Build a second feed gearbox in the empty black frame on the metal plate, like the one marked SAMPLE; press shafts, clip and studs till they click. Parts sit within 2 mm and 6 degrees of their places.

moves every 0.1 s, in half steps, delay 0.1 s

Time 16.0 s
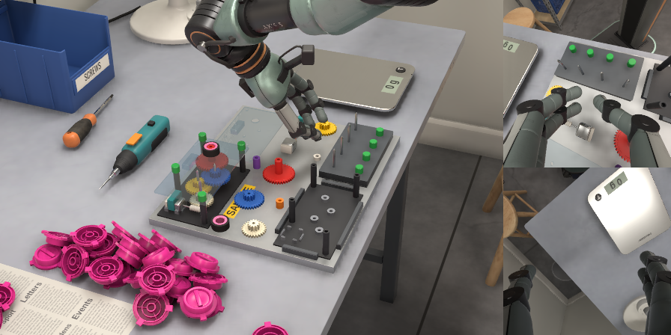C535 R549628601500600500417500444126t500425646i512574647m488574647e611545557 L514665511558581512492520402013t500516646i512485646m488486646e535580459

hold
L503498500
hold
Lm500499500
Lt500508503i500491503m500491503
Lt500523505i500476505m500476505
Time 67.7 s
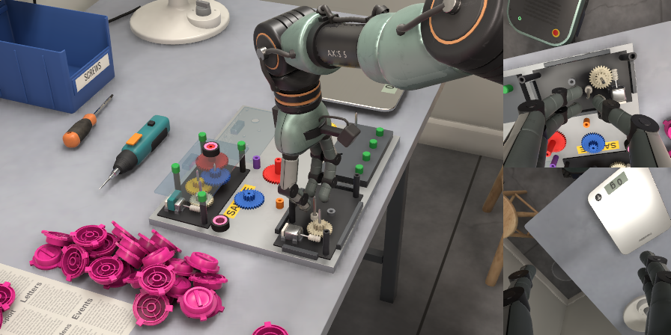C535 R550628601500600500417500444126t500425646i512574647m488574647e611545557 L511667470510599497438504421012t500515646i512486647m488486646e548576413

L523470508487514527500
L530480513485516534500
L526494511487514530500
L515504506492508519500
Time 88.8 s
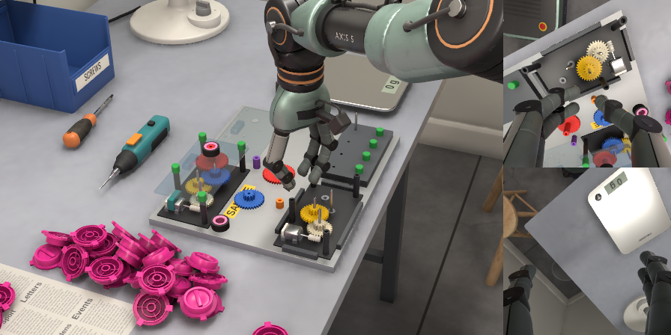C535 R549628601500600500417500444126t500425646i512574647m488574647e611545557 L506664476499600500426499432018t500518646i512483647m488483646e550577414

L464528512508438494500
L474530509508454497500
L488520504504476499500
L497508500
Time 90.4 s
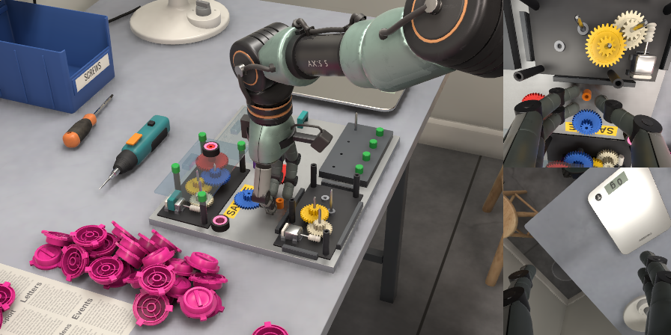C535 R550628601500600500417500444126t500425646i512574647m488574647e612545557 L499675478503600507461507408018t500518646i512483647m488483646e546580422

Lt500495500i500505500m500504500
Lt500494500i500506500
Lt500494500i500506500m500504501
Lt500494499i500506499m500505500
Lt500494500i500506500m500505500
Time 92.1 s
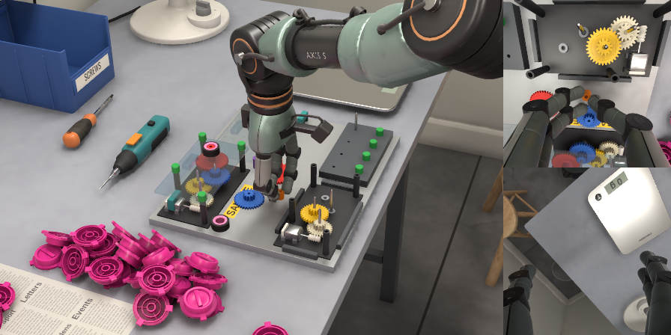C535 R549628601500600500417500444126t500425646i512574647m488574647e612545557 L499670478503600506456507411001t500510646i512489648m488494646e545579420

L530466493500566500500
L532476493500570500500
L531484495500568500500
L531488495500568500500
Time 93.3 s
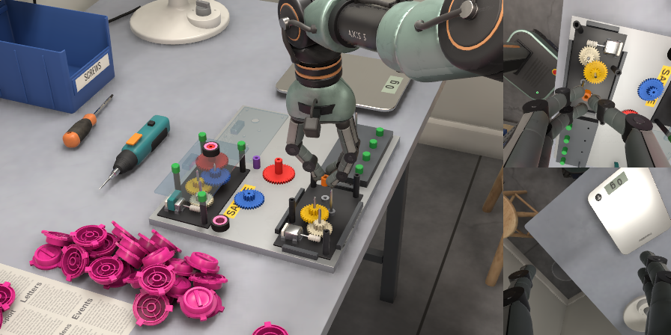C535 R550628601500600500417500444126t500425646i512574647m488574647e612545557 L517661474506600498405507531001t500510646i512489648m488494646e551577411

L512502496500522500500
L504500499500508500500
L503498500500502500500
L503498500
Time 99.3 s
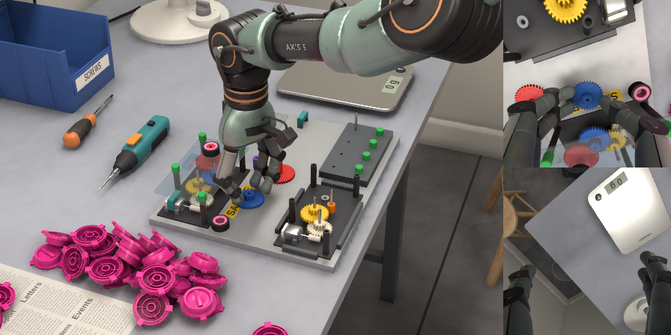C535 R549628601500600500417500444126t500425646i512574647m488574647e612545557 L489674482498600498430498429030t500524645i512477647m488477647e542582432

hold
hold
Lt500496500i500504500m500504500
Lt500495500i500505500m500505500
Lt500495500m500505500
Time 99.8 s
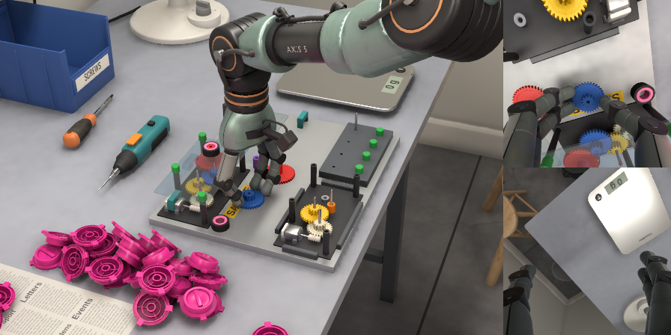C535 R550628601500600500417500444126t500425646i512574647m488574647e612545557 L489675483498600499430498429028t500523646i512477647m488479647e542582433

Lt500495500i500506500m500500499
Lt500494500i500501500
Lt500495500m500499500
Lt500497499i500504499m500502500
Lt500493497i500509497m500506499
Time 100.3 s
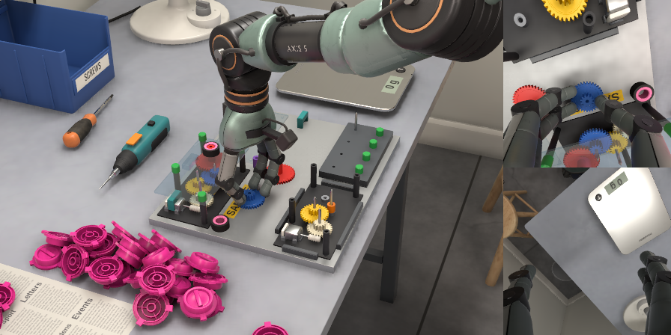C535 R550628601500600500417500444126t500425646i512574647m488574647e611545557 L489675482498600498430497429022t500518646i512478648m488479646e542582433

Lt500489495i500513496m500510497
Lt500487495i500513496m500510497
Lm500510497
hold
L503498498
L509482496500506500500
L520462493500514500500
L542450486500536500500
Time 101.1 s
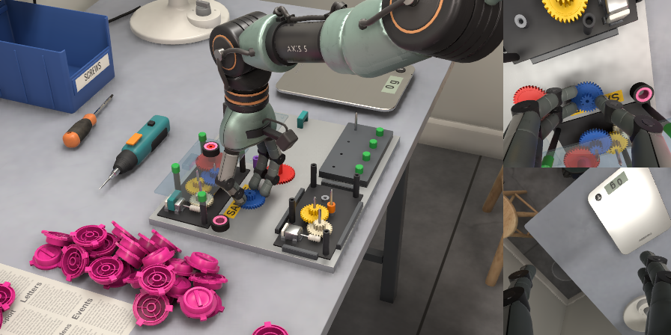C535 R549628601500600500417500444126t500425646i512574647m488574647e611545557 L490674482498600498429498429022t500519646i512480647m488480646e542582432

L565452477500556500500
L579458472500568500500
L583464474500574500500
L581472475500574500500
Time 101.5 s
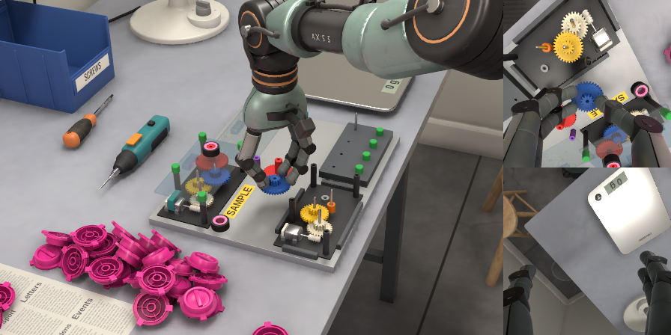C535 R549628601500600500417500444126t500425646i512574647m488574647e612545557 L501665478498600499409497458022t500519646i512480647m488480646e547579418

L577480476499570498500
L563494478499556498500
L544506485500540500500
L524510492500520500500
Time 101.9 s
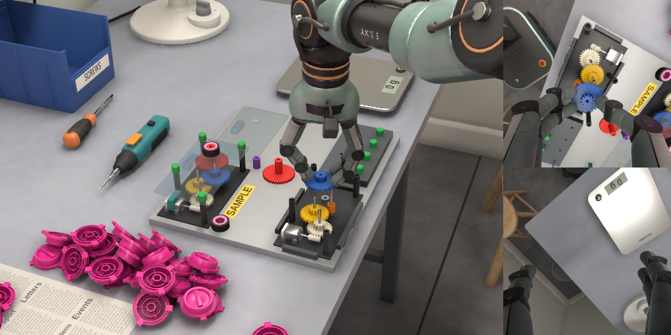C535 R550628601500600500417500444126t500425646i512574647m488574647e612545557 L516661473497600500400497505022t500519646i512480647m488480647e554576408

L510504497500508500500
L504500499
hold
hold
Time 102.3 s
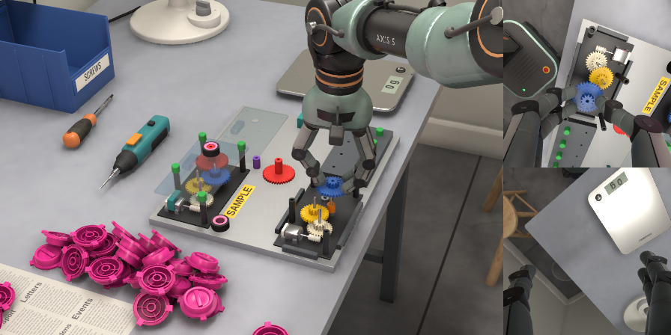C535 R550628601500600500417500444126t500425646i512574647m488574647e611545557 L519662472497600500401497515022t500519646i512480647m488480647e557576407

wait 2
L500498500
L500502500
L500506500
L503508500
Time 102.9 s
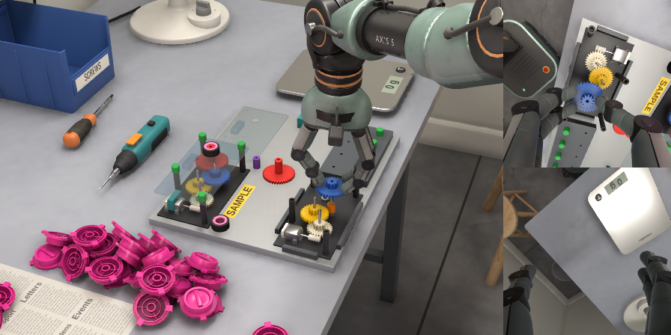C535 R550628601500600500417500444126t500425646i512574647m488574647e611545557 L518663472498600500401498515022t500519646i512480647m488480647e557576408

L503510500
L503516500
L503522500
L502522499498500501500
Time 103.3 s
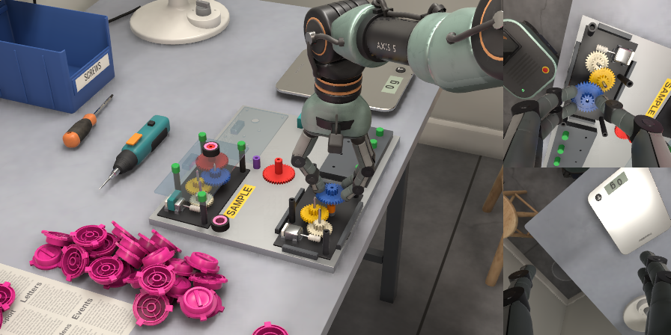C535 R550628601500600500417500444126t500425646i512574647m488574647e611545557 L519666473498600500401498515022t500519646i512480647m488480647e558577409

L502518499
hold
hold
L502498499
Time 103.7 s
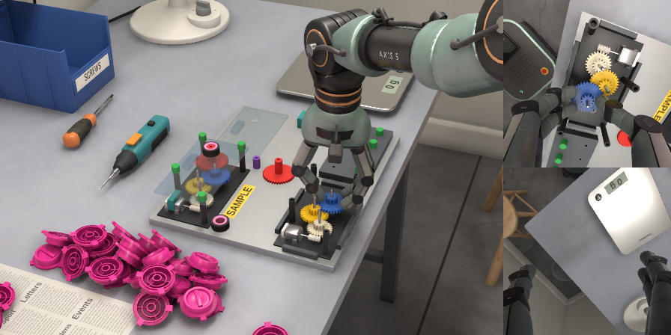C535 R550628601500600500417500444126t500425646i512574647m488574647e611545557 L518669473497600499401497515022t500519646i512480647m488480647e560579411

hold
Li500512496
Lt500491496i500509497m500507498
Lt500498498i500504498m500503499
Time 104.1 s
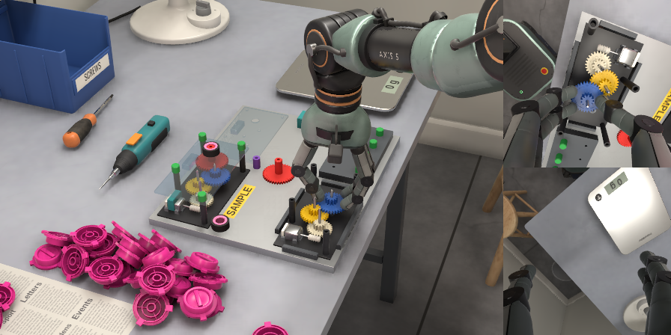C535 R550628601500600500417500444126t500425646i512574647m488574647e611545557 L518669472497600499401497515022t500519646i512480647m488480647e560579411

Lt500503500i500500499m500499500
Lt500503500i500499500
Lt500503500m500498500
L503494500t500502500m500499500
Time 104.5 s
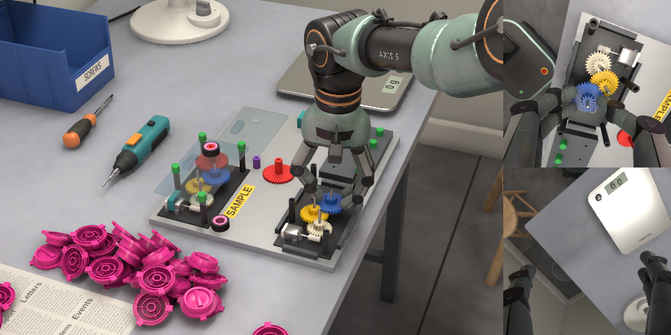C535 R550628601500600500417500444126t500425646i512574647m488574647e611545557 L518669472497600499401497515024t500521645i512480647m488480646e560579411

L504476505
L506458515499504498500
L516456548498514497500
L525466584495524496500
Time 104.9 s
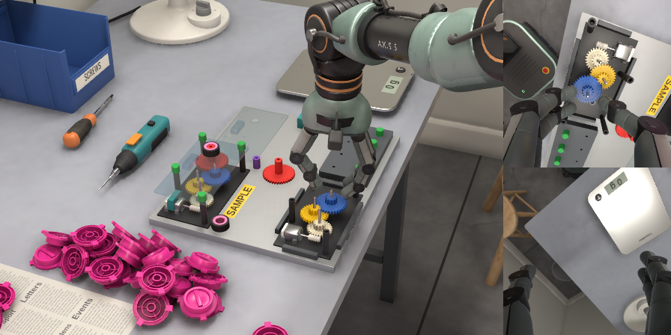C535 R550628601500600500417500444126t500425646i512574647m488574647e611545557 L519664475498600499401498517026t500522645i512479647m488479646e559578411

L532480606495530496500
L532492611493532498500
L534500612493532498500
L532502611492532496500
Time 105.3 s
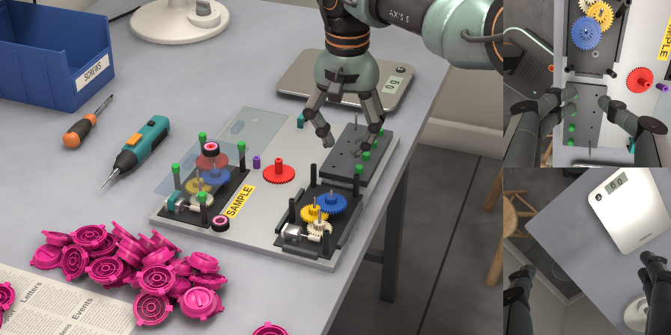C535 R550628601500600500417500444126t500425646i512574647m488574647e612545557 L525661496500600495407501537026t500522645i512479647m488479646e567587429

L533502608493532498500
L530500605493532498500
L526500585494526499500
L521498564496518501500
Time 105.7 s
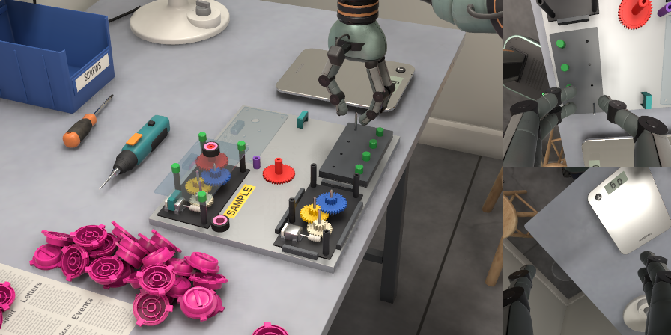C535 R550628601500600500417500444126t500425646i512574647m488574647e611545557 L531662518500599490418506557026t500522645i512479647m488479646e574590455

L512500533498510501500
hold
L502498499
hold
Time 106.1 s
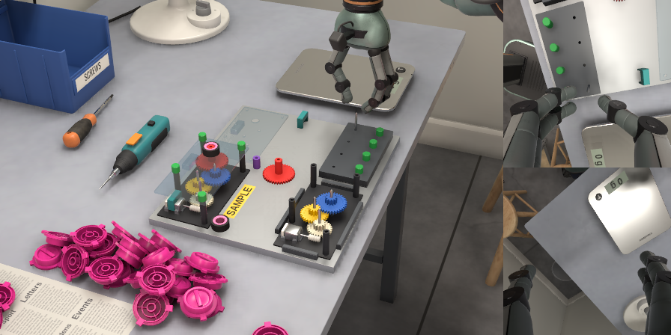C535 R550628601500600500417500444126t500425646i512574647m488574647e611545557 L533662524499599488422507562026t500522645i512479647m488479646e576589464

hold
hold
L502514499t500496500i500505500m500504500
L502528499m500505500
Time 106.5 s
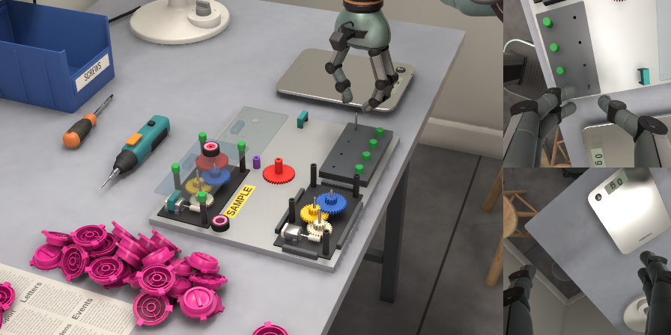C535 R550628601500600500417500444126t500425646i512574647m488574647e611545557 L533662524499599489422507562026t500522645i512479647m488479646e576589464

L502532499t500496500i500506500
L500524500t500496500m500504500
L502514499t500498499i500503499m500502499
Lt500494498i500505498m500505499
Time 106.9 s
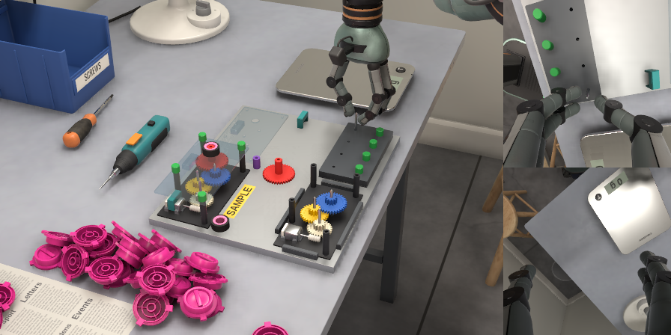C535 R550628601500600500417500444126t500425646i512574647m488574647e612545557 L533668524499599488422507562015t500517645i512485647m488484646e574589465

Lt500499500i500502500m500501500
Lt500495499i500504499m500503499
Lt500500502i500501501m500501501
Lt500498501i500504501m500503501
Lt500497501m500503501
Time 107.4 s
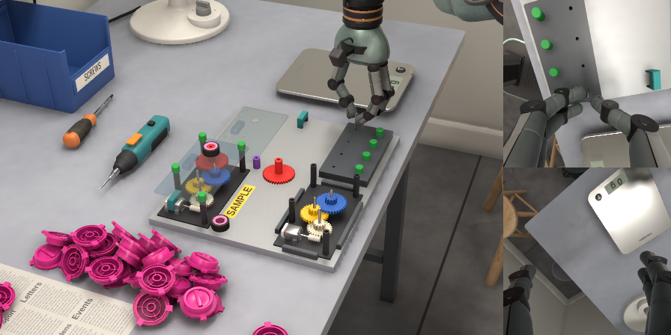C535 R550628601500600500417500444126t500425646i512574647m488574647e612545557 L533669524499599489422507562008t500513645i512489646m488487646e574589465

Lt500495500i500505500m500505500
Lt500495500i500505500m500505500
Lt500495500m500505500
Lt500499499i500502499m500501499
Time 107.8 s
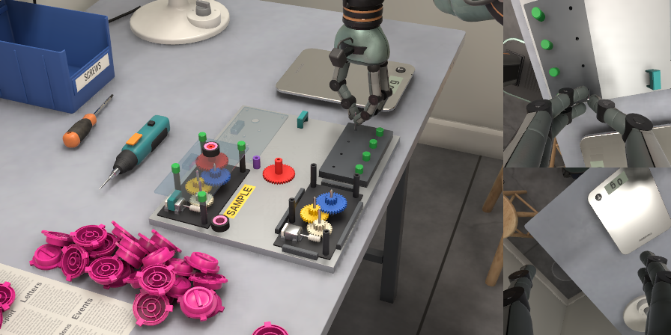C535 R550628601500600500417500444126t500425646i512574647m488574647e611545557 L533669524499599489422507562000t500509646i512494647m488492647e574589465

Lt500498499i500503498m500501499
L502494499
L500478497t500496499i500504499m500502500
L500462493
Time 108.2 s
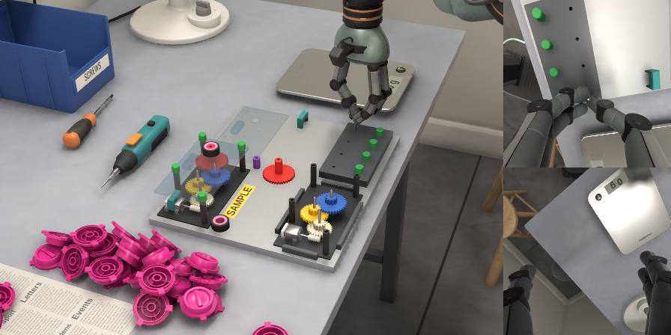C535 R550628601500600500417500444126t500425646i512574647m488574647e611545557 L533668524499599489422507562000t500508645i512494647m488494646e574589465

L489460466
L479470431i500505498
L469484408
L468498404
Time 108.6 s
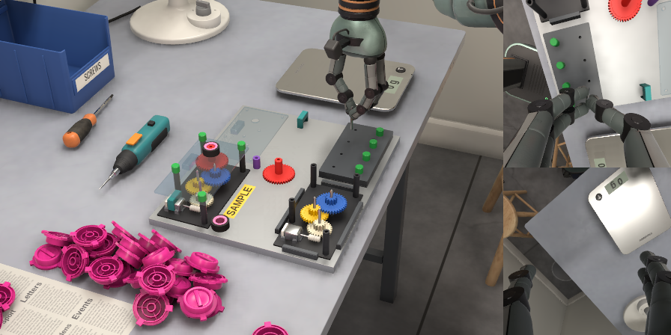C535 R550628601500600500417500444126t500425646i512574647m488574647e611545557 L530661515499599489422506562000t500507645i512494647m488495646e574590458

L466506401
L466508401
L468508407499500498500
L469510408
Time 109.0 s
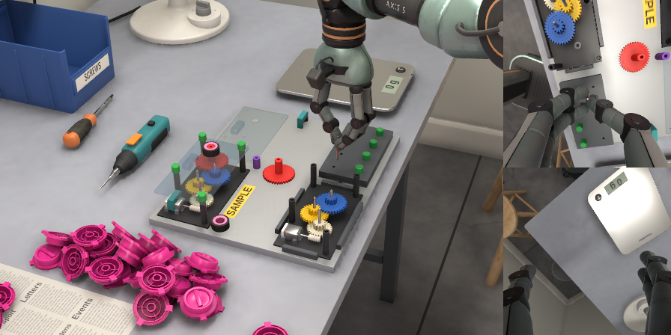C535 R550628601500600500417500444126t500425646i512574647m488574647e611545557 L523663495499599489422507562000t500507645i512494647m488495646e568590439

L477512430
L486512451
L495508476
L500502490
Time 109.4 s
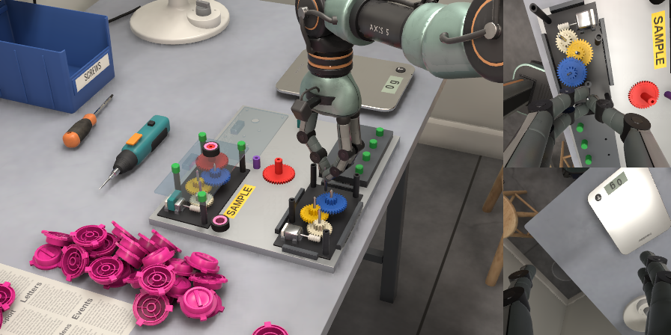C535 R549628601500600500417500444126t500425646i512574647m488574647e611545557 L518665482500599488422507562000t500507645i512494647m488495646e561586426

hold
hold
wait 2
L502500499501500502500
L502502499
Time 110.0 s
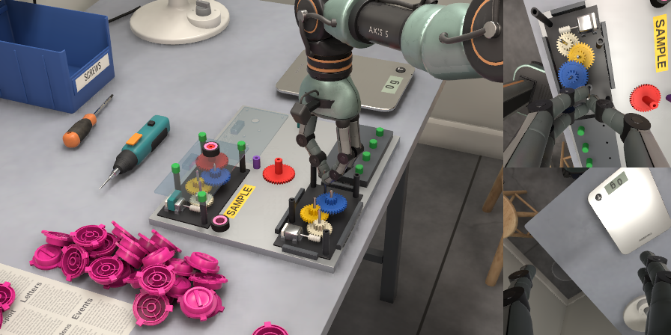C535 R550628601500600500417500444126t500425646i512574647m488574647e611545557 L518666481500599488422507562000t500507645i512494647m488495646e561585425

L503504498
L504504499
L503504500
L503504500
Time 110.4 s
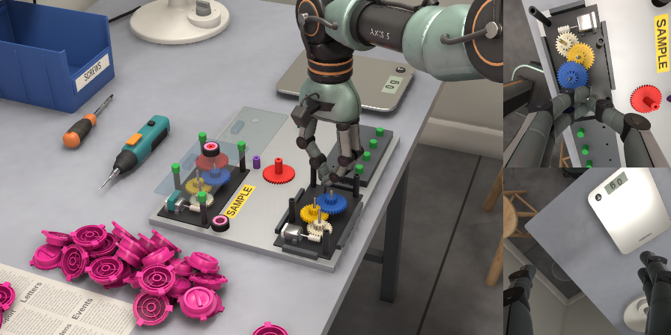C535 R550628601500600500417500444126t500425646i512574647m488574647e611545557 L518667481499599489422507562000t500507645i512494647m488495646e561585425

L502502499
hold
hold
hold
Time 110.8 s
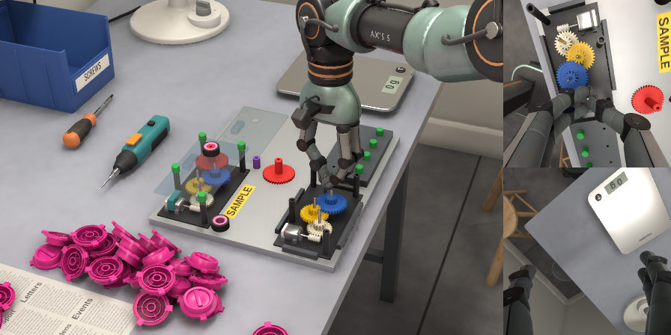C535 R550628601500600500417500444126t500425646i512574647m488574647e611545557 L518667481499599489422507562000t500507645i512494647m488495646e561585425

L503500500
L503502500
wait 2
L502498499
hold
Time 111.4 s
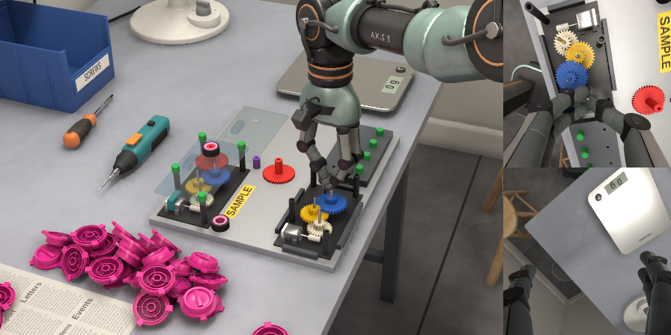C535 R550628601500600500417500444126t500425646i512574647m488574647e611545557 L518668481499599489422507562000t500507645i512494647m488495646e561586425

Lt500498499i500504498
Lt500499500i500501500
Lt500501500i500499500m500499500
Lt500502500i500498500m500497500
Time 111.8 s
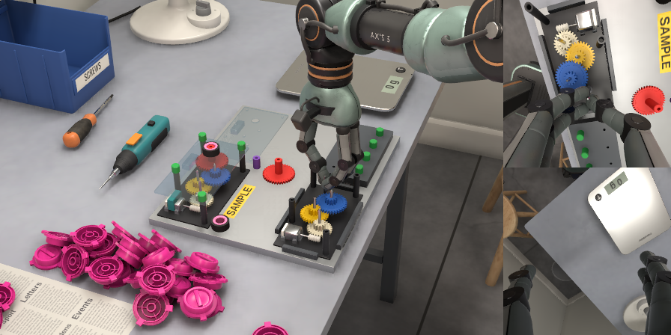C535 R550628601500600500417500444126t500425646i512574647m488574647e611545557 L518668481499599489422507562000t500507645i512494647m488495646e561585425

Lt500504500i500497500m500496500
Lt500505500i500496500m500495500
Lt500506500i500493500m500493501
Lt500504500
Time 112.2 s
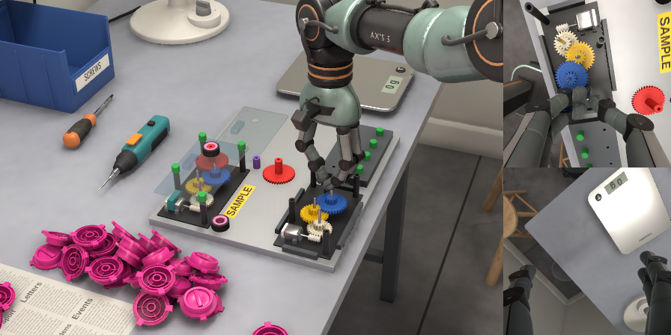C535 R550628601500600500417500444126t500425646i512574647m488574647e611545557 L518668481499599489422507562003t500511646i512491647m488492646e561585425

Li500497499
Lm500498500
L503494500501500502500
L504480499502498503500
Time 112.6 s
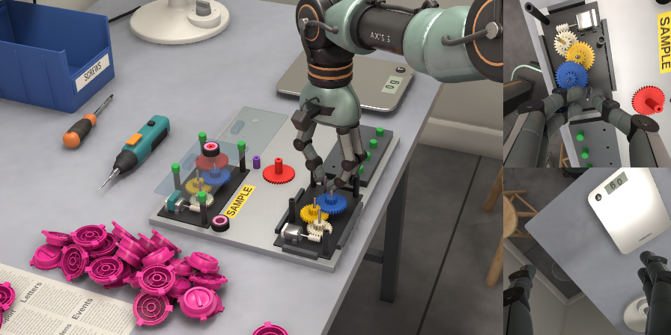C535 R550628601500600500417500444126t500425646i512574647m488574647e611545557 L518668481499599489422507562011t500515646i512486647m488487647e561585425

L505468496506494505500
L510468487518484514500
L517478480528474521500
L520492480528474521500
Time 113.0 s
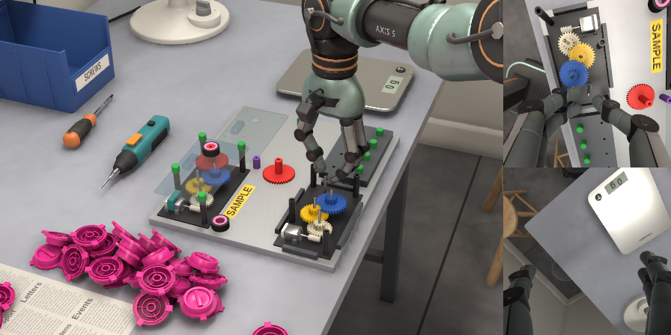C535 R549628601500600500417500444126t500425646i512574647m488574647e611545557 L518663481495600494418499558012t500515646i512486646m488486647e562583419

L515504486520482517500
L508506494513490510500
L504502499506494505500
hold
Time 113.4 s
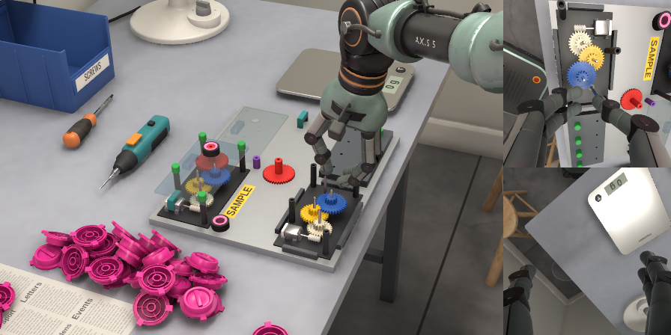C535 R550628600500600500417500444126t500425646i512574647m488574647e611545557 L521663478483598508412481544012t500515646i512486646m488486647e568578409

L502500499
hold
hold
L502506499
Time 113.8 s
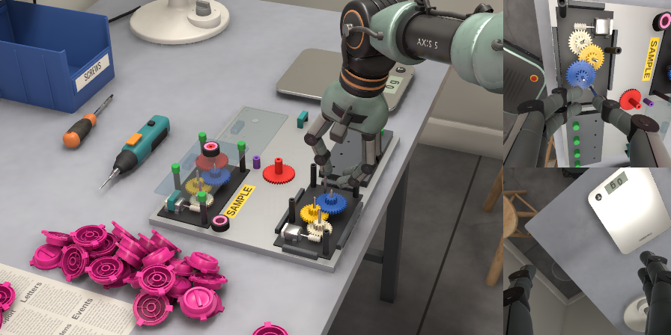C535 R550628601500600500417500444126t500425646i512574647m488574647e611545557 L521664478482598509412480543012t500515646i512486646m488486647e568578408

L502512499
L498516501
L499516498
L500516497
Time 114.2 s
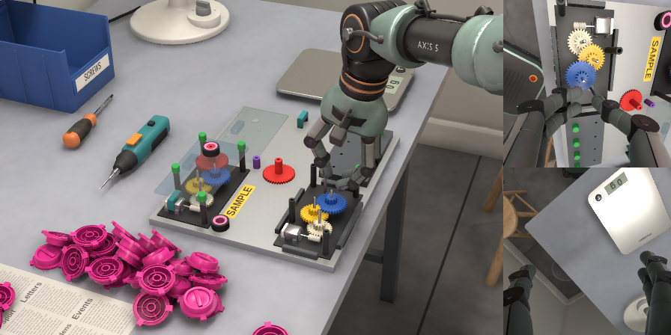C535 R550628601500600500417500444126t500425646i512574647m488574647e611545557 L520665479482598509412479543011t500514645i512486646m488486647e568579409

Lt500502501
Lt500502502
Lt500503502
L504508492t500506502i500497500m500497500
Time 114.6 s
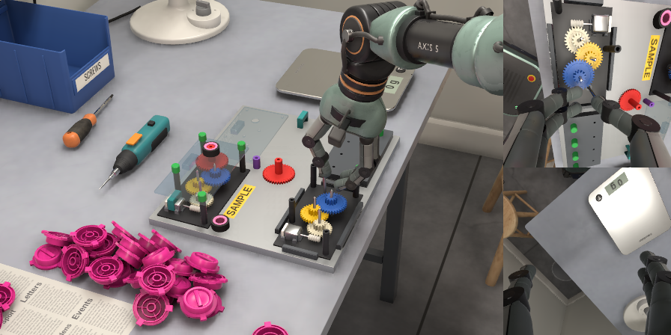C535 R550628601500600500417500444126t500425646i512574647m488574647e611545557 L520665479481598510412479543010t500514644i512486646m488486647e569579410

L510490490t500507502
L514470492498494497500t500507503
L502462506496468495500
L488470517497440492500t500499500
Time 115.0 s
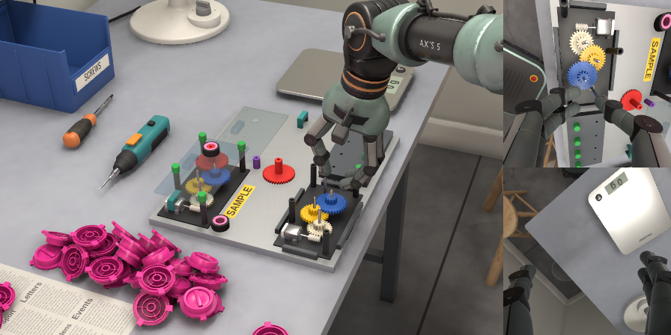C535 R550628601500600500417500444126t500425646i512574647m488574647e611545557 L521663478482598509411480542019t500519646i512484646m488483647e569578408

L476484528498424491500t500497499
L470496530500422490500
L465504531500422490500
L464508529503424490500
